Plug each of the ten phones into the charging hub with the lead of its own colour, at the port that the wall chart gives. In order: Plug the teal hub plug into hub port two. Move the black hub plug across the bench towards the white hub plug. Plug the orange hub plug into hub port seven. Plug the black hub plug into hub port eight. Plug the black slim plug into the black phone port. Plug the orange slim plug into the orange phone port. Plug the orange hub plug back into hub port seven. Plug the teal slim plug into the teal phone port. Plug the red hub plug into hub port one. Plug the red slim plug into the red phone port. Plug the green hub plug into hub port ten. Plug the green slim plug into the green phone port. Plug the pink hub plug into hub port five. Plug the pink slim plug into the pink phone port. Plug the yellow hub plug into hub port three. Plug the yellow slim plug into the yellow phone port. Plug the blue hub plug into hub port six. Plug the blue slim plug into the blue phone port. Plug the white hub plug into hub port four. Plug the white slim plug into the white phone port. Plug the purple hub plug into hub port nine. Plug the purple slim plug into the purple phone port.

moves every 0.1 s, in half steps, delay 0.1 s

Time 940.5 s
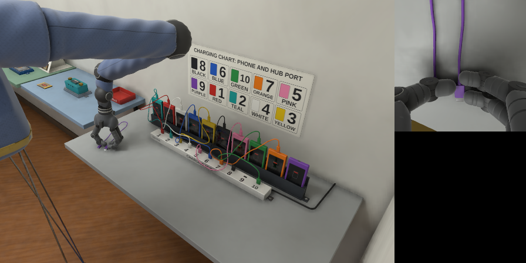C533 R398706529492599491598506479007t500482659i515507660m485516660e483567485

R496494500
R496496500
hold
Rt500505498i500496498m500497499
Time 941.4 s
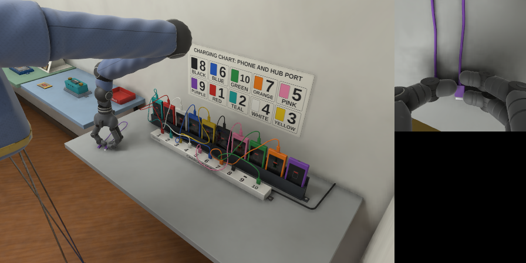C533 R398705529492599491598506479005t500484659i515508661m485515660e484567485

Rt500508496
Ri500492496m500493497
hold
Rt500509495i500491495
Rt500510494m500492496
Rt500509495
Rt500508496i500493495m500494497
R497494501i500492495m500493497
R498480499
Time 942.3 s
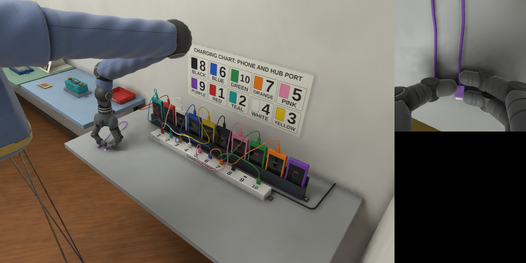C533 R398705529492599491598506479005t500484659i515508661m485515660e484567485

R502458497t500509495
R515432485
R534414468500502500500
R565426445502508501500i500491495
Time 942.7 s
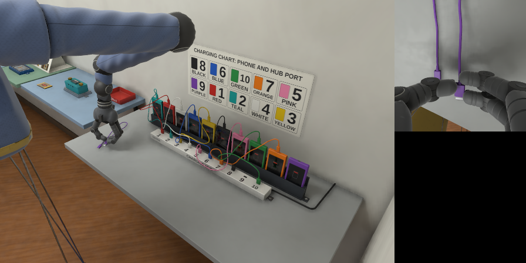C533 R400695527492599492597506479005t500484659i515508661m485515660e486561484

R589450426503516504500t500510494i500490494m500491496e594452392
R597472421505524507500t500512494e595462374
R591478427504528509500t500512493i500489493m500490495e588472366
R581484433506532510500t500511494i500490494m500491496e580490357
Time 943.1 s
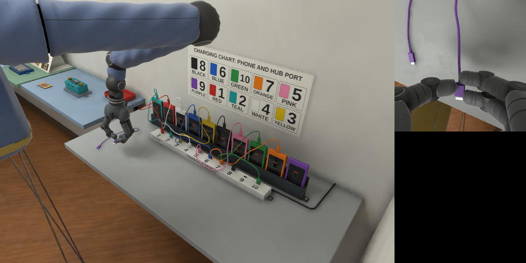C533 R418686512488599496594510466005t500484659i515507662m485515660e504550464

R574484441506536510500t500509495i500491495m500492497e572500350
R571486443508540511500e562506344
R567486446509542512500m500492496e555504336
R564490446510544510500e545510333
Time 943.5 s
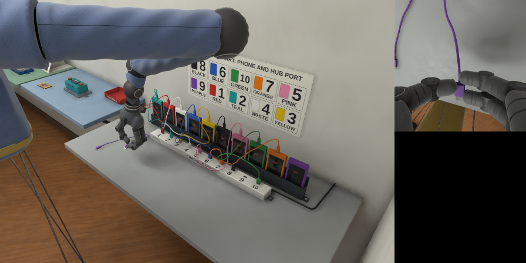C533 R434682500481598506580519443005t500484659i515507662m485515661e519549434

R560492446512544511500t500510495e533514330
R557492447512544511500e524516326
R555492451513546514500e511520323
R552494451515546515500e500520324
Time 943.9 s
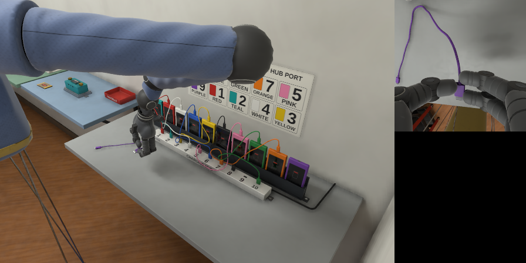C533 R447681490477595520556530423004t500484660i515507662m485515661e526551399

R551496450515548515500t500510494
R549496449515548518500
R551494450516550520500t500511493i500490493m500491495
R551496450515550522500t500512493i500489493m500490495
